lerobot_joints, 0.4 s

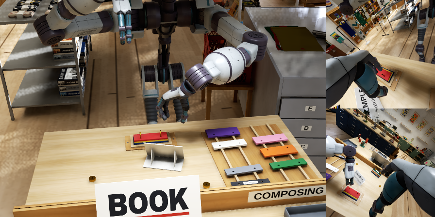R joints 118 57 -52 114 -101 107 -129, 621 -269 497, 0 0 -100, 100 0 0, 119, tips 21 -14 152, 30 130 154, 6 130 155. L joints 108 18 -86 71 121 -82 -77, 727 -88 146, 0 0 -100, 63 78 0, 58, tips 22 -19 153, 30 -97 155, 6 -98 154. Torso joints 487. Base. Camera 2137 -360 1022, -85 13 -50, 17 99 -2
{"right_j1.pos": 117.5, "right_j2.pos": 56.6, "right_j3.pos": -51.5, "right_j4.pos": 114.4, "right_j5.pos": -101.0, "right_j6.pos": 106.7, "right_j7.pos": -129.4, "right_grip.pos": 100, "right_thumb_x.pos": 21.3, "right_thumb_y.pos": -13.6, "right_thumb_z.pos": 151.9, "right_index_x.pos": 30.0, "right_index_y.pos": 129.6, "right_index_z.pos": 153.6, "right_middle_x.pos": 5.7, "right_middle_y.pos": 130.2, "right_middle_z.pos": 154.5, "left_j1.pos": 107.7, "left_j2.pos": 17.6, "left_j3.pos": -85.6, "left_j4.pos": 71.2, "left_j5.pos": 120.8, "left_j6.pos": -82.4, "left_j7.pos": -77.3, "left_grip.pos": 49, "left_thumb_x.pos": 21.5, "left_thumb_y.pos": -18.6, "left_thumb_z.pos": 152.9, "left_index_x.pos": 29.9, "left_index_y.pos": -97.2, "left_index_z.pos": 154.6, "left_middle_x.pos": 5.5, "left_middle_y.pos": -97.7, "left_middle_z.pos": 154.1, "t1.pos": 486.9, "forward.pos": 0.0, "left.pos": 0.0, "turn_left.pos": 0.0}

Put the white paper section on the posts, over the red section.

{"right_j1.pos": 117.5, "right_j2.pos": 56.6, "right_j3.pos": -51.6, "right_j4.pos": 114.4, "right_j5.pos": -101.0, "right_j6.pos": 106.8, "right_j7.pos": -129.5, "right_grip.pos": 100, "right_thumb_x.pos": 21.2, "right_thumb_y.pos": -13.5, "right_thumb_z.pos": 151.9, "right_index_x.pos": 30.0, "right_index_y.pos": 129.5, "right_index_z.pos": 153.6, "right_middle_x.pos": 5.7, "right_middle_y.pos": 130.2, "right_middle_z.pos": 154.5, "left_j1.pos": 108.5, "left_j2.pos": 29.2, "left_j3.pos": -88.2, "left_j4.pos": 83.0, "left_j5.pos": 114.7, "left_j6.pos": -63.3, "left_j7.pos": -49.8, "left_grip.pos": 49, "left_thumb_x.pos": 21.6, "left_thumb_y.pos": -18.7, "left_thumb_z.pos": 152.9, "left_index_x.pos": 29.8, "left_index_y.pos": -97.7, "left_index_z.pos": 154.7, "left_middle_x.pos": 5.5, "left_middle_y.pos": -97.5, "left_middle_z.pos": 154.1, "t1.pos": 486.9, "forward.pos": 0.0, "left.pos": 0.1, "turn_left.pos": 0.0}
